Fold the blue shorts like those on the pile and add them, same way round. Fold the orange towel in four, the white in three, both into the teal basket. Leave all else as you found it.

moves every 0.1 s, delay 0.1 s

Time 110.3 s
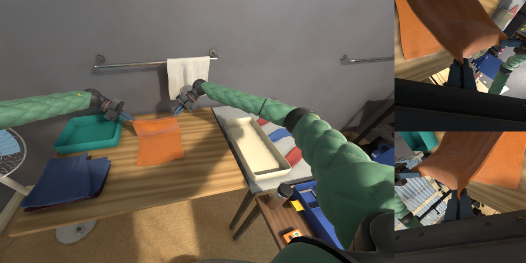C544 R468630418430560461565576500003e610595363 L416630408579560492560424525003e330558297

R505515481 L505515481502500501500
R505513481502499501500 L505513481502500501500
R505515482 L505515482502500500500
R505517483502500500500 L505516483502500500500
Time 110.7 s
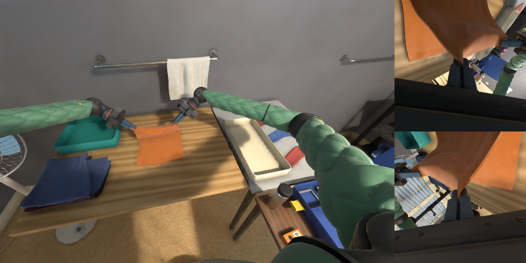C544 R470637411430561462565576503003e614599359 L418637400579561494561424523003e327560293

R504516483502500500500 L504517484502500501500
R505517483502500501500 L504517483502501501500
R505517483502500501500e504509494 L504516483502500501500
R505517484502500501500 L504516483502500501500
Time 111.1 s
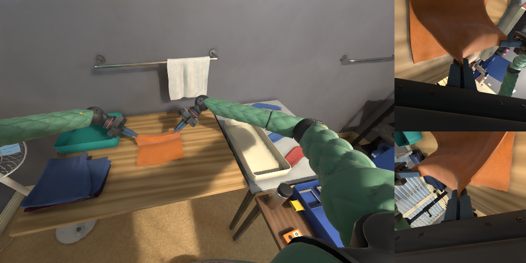C544 R472645404430561464564576505003e619602356 L420645393578562495561424521003e325563289

R504517483503500501500 L504517483503500500500
R504517484 L504517483503500500500
R504517483503500500500 L504517484503500501500
R505518484503499500500 L504518484503500501500
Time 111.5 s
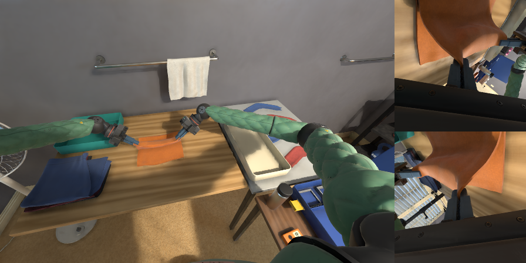C544 R473654397429562467564577507003e622606352 L421654386578562498562423518003e323566285

R504517484503499501500 L504517484503500501500e501509500
R504518484504500501500 L504517485503500501500e501508500
R505518484504500501500 L505518485504501501500e501511499
R504516486504500501500 L504518485504500501500e501513498
